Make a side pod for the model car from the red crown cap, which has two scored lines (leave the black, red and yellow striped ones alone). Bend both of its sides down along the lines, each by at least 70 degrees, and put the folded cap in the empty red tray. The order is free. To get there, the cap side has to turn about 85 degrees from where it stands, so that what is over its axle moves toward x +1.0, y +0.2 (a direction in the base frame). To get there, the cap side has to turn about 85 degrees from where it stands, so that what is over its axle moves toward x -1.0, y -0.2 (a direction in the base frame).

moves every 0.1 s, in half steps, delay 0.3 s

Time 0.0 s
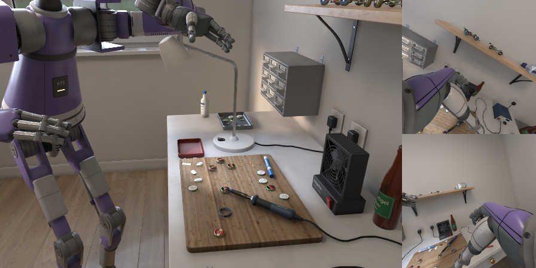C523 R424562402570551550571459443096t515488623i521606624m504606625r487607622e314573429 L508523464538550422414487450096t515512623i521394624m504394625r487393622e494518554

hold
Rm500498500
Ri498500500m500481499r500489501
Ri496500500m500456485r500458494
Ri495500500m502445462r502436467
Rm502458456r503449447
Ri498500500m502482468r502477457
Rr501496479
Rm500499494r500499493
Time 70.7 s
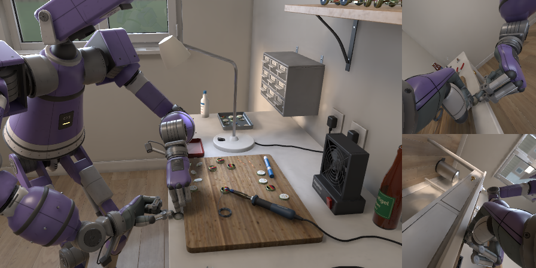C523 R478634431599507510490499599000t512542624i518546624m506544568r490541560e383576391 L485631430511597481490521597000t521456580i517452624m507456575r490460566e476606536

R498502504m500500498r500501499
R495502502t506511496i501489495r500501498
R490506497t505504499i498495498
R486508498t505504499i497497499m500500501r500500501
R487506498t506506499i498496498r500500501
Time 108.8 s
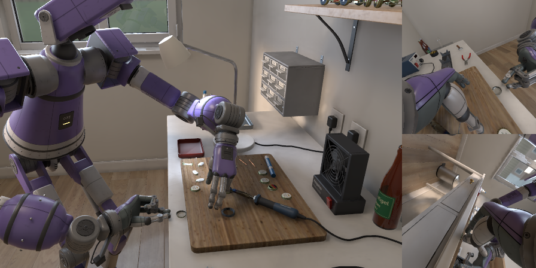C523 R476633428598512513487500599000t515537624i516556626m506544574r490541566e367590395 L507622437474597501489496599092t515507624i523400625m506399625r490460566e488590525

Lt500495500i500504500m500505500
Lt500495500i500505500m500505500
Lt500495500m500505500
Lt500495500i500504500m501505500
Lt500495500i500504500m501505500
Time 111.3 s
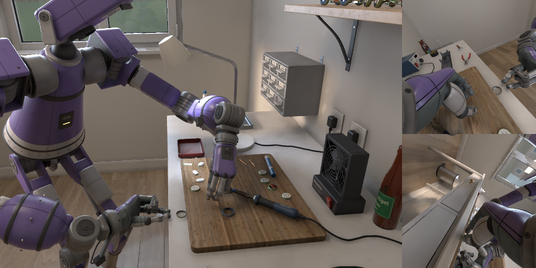C523 R476633428598512513487500599000t515537624i516556626m506544574r490541566e367590395 L507622437474597501489496599020t515473625i523439626m506438625r490460566e488590525

Lt499495500i500506500m500505500
Lt499495500i500506500m500505500
Lt500494500m500505500
Lt500494500m500504500
Lt500494500
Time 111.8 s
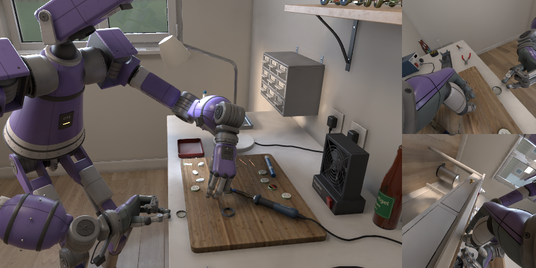C523 R476633428598512513487500599000t515537624i516556626m506544574r490541566e367590395 L507622437474597501489496599005t515466625i523447626m506445626r490460566e488590525

hold
Lt501490496i499505498m499505497r500500499
Lt502482492i498509496m499508495r500500497
Lt503478490i497511495m499511494
Lt502480491i497509495m499509495r500500497
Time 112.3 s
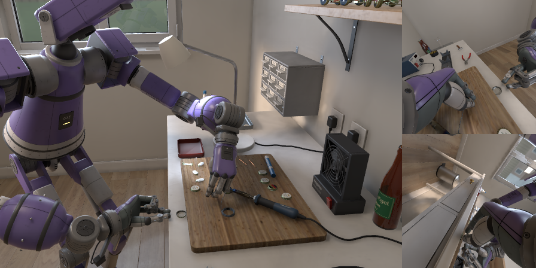C523 R476633428598512513487500599000t515537624i516556626m506544574r490541566e367590395 L507622437474597501489496599000t515459625i523450626m506450625r490460566e488590525

Lt501490496i498505498m499505498r500500497
Lt500499500i500500499m499500500r500500497
Li500501500m501499500r500500497
Lt500499499i500501500r500500497
Lr500499498
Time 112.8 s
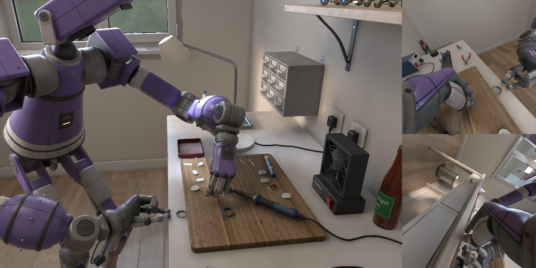C523 R476633428598512513487500599000t515537624i516556626m506544574r490541566e367590395 L507622437474597501489496599000t515457623i524450625m505451625r490459561e488590525

Lm500501500r500499500
R502502501 L500504500497500496500
R508502502 L497514501495500487500r500500501
R510502503 L496522503494500480500r500500501
R512502503 L496526500492500479500i499502499e493514528
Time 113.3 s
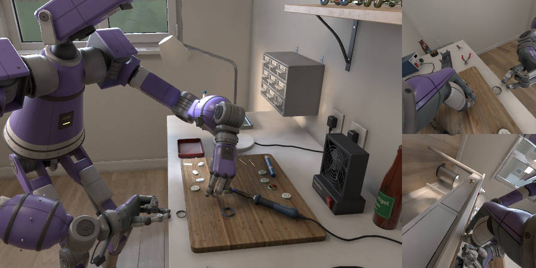C523 R476634428598512513487500599000t515537624i516556626m506544574r490541566e368590395 L507622437474597501489496599000t515458623i524450626m506450625r490459559e488590526

R510504503 L497524501494500484500
R510504503 L499522502497500492500
R510502503 L498520499
R511500501 L498518499t500497500m500501500
R509502500 L497522501
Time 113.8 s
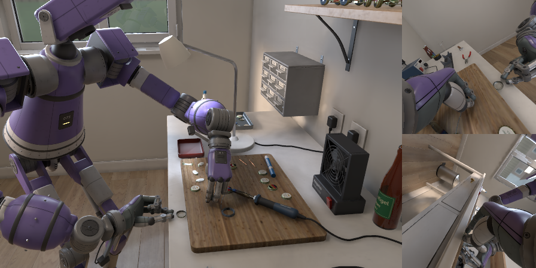C523 R479634429598512513487500599000t515537624i516556626m506544574r490541566e370591396 L507628437490599496489503599000t515458623i524450625m506450625r490458560e486594531

R508502502 L496528503t502483493i498509496m500506497
R507502499 L495536502t504468483i495516492m499513492
R507502499 L493542501t506461476i494519490m498517489r500499498
R510502498 L491542500r500499497
R512500499 Lt506465479
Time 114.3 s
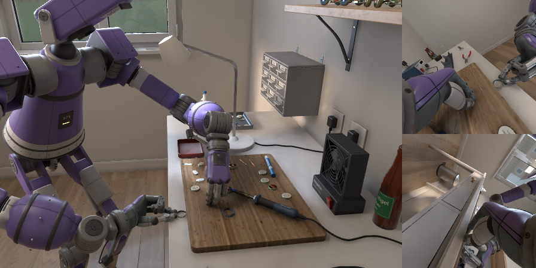C523 R480634430598512513487500599000t515537624i516556626m506544574r490541566e372591397 L507629437491599494489505599000t516456623i524451625m506453623r490458560e486594532

R512498497i499499499 Lt506465478r500499498
R512496497501500503500t500501500
hold
R508500497499500502500 Lr500500499
hold
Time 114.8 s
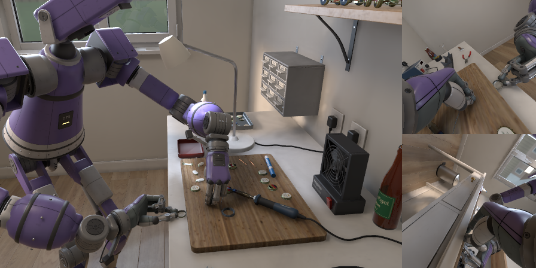C523 R481634430598512513487500599000t515537624i516558626m506544574r490541566e373591396 L507629436491599493489505599000t515455622i523452624m506453622r490457557e485595531

hold
hold
Ri500500501
Rt500499501
R504504497
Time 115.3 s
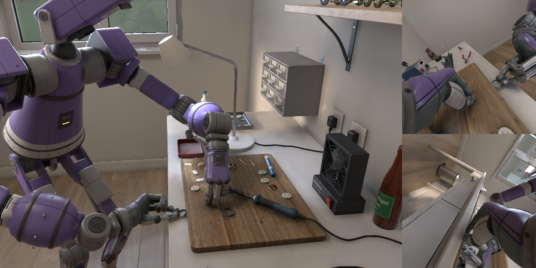C523 R482633430598514513487500599000t515538624i516556625m506544574r490541566e374591396 L507629436491599493489505599000t515455622i523452624m506453622r490457556e485595531

Ri500499500
hold
Rt501500500
hold
Rt501500499
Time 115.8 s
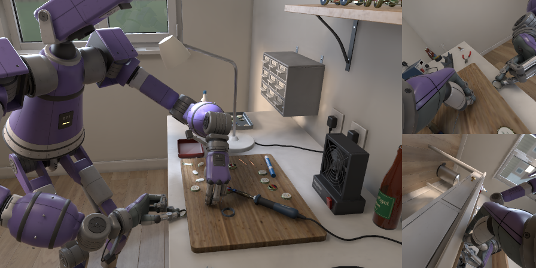C523 R482634430598513513487500599000t515538625i516556626m506544574r490541566e374591396 L507629436491599493489505599000t515455622i523452624m506453622r490457556e485595531

Ri500500499 L504504497500500500500
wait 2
Rt502499500
Ri500499500
R500502500
R498498499t502499501 L499506502504500502500
R496494498 L499508502505500503500
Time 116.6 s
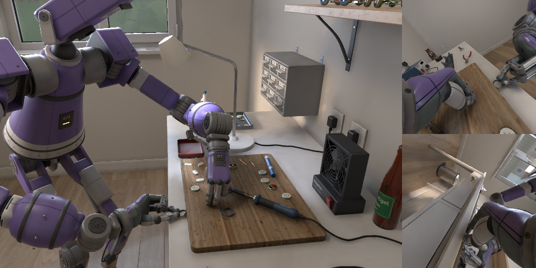C523 R482634430598514513487500599000t515538624i516556625m506544574r490541566e374591396 L507629436491599493489506599000t515455622i523452625m506453622r490457556e485595531

R490494497t501500501i500499500 L497514501
R483498499t499501500 L496520503
R483502499507502508500 L496526503
R490506497512502517500 L495534502
R498508499509502513500 L495540502
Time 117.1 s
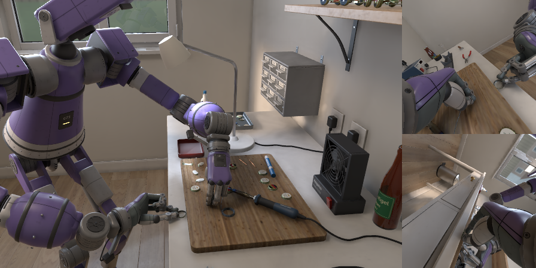C523 R480633429598514513487500599000t516537625i516556626m506544574r490541566e371590395 L507629436490599494489504599000t515455622i523452624m506454622r490457556e486594531

R503510499i500501500 L492544503
R504508497 L492546503
hold
hold
R506504505500514500500
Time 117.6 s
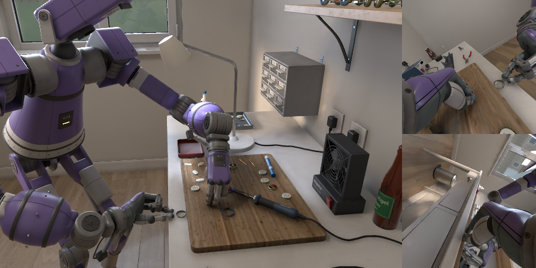C523 R478634429597521512489494599000t515538624i516556626m506544574r490541566e371589395 L507629436491599493488506599000t515455622i523452624m506454622r490457556e485595531

R509506513500526500500
R509506509502520501500
R509504500
R510504498500502500500
R510504498
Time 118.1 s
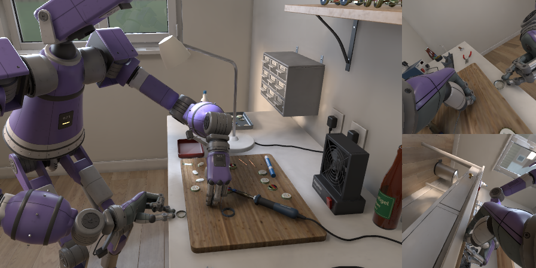C523 R479635431598521501500493600000t515538624i516556626m506544574r490541566e367592396 L507629436491599493488506599000t515455622i523452624m506454622r490457556e485595531

R510504498i500499500
R511504496500498500500
R510504494500492500500t502500500 L493546501505502503500
R511504492502486501500
R511504490502482501500t502499500
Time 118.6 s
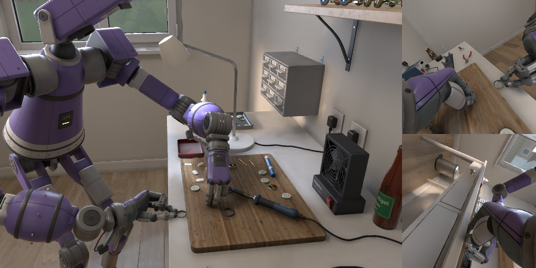C523 R480635431598520500501494600000t514538624i516556626m506544574r490541566e368592397 L507629436491599493488506599000t515455622i523452624m506454622r490457556e485595531

R511504492500482500500
R512504494
R512504497499496502500t502499501
R516504499
hold
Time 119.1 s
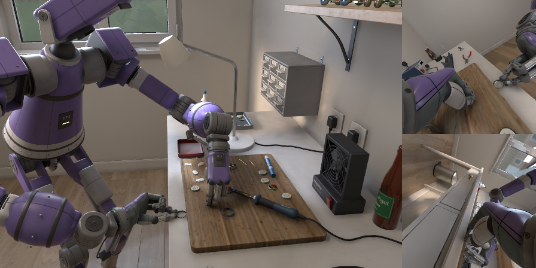C523 R480635430597520512489493599000t515538624i516556626m506544574r490541566e373590396 L507629436491599493489505599000t515455622i523452624m506454622r490457556e485595531

R519504502
R520504501
hold
R521504503
Rt503499501
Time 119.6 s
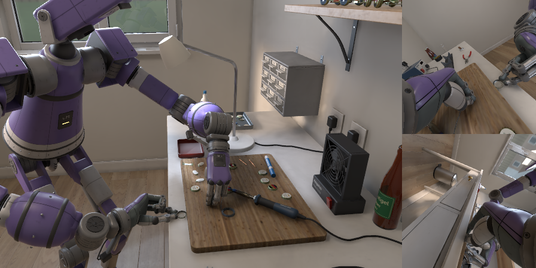C523 R480635429597521512489494599000t514538624i516556626m506544574r490541566e373590396 L507629436491599494489505599000t515455622i523452624m506454622r490457556e485595531

hold
R519504502i500499499
hold
R517504501t503501500
R514504502
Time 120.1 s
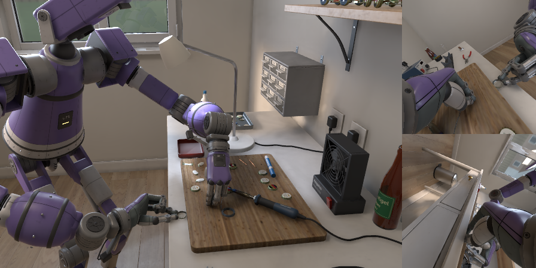C523 R481635429597521512489494599000t514536625i516555626m506544574r490541566e373590396 L507629436491599494489505599000t515455622i523452624m506454622r490457556e485595531

R510504503t503502499i500499500
R508504502
R507502503502502501500t503503499
R505502507502508501500
R506504510500512500500t503504499
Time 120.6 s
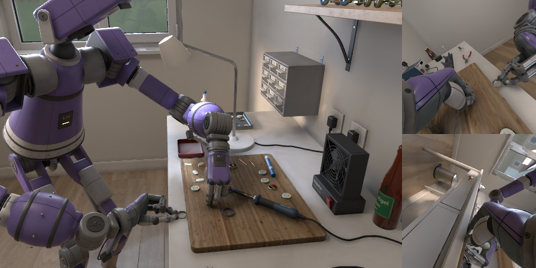C523 R481635429597521512489494599000t515536625i516555625m506544574r490541566e373590396 L507629436491599494489505599000t515455622i523452624m506454622r490457556e485595531

R506504512500512500500t503505499
R503504508502510501500i500501501
R500502504t503506499
R496502500500494500500
R495504493500484500500
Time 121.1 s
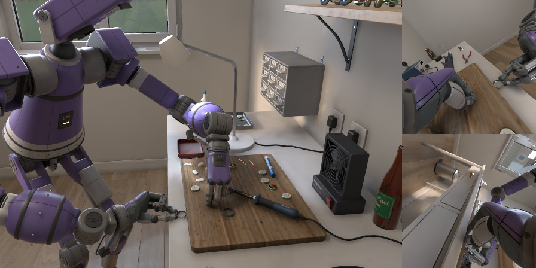C523 R480634431598521502499494600000t515536625i516555625m506544574r490541566e369592396 L507629436491599494489505599000t515455622i523452624m506454622r490457556e485595531

R496504489502486501500t501502500
hold
R502504496500498500500t501499500
Rt500499500
Rt500498500
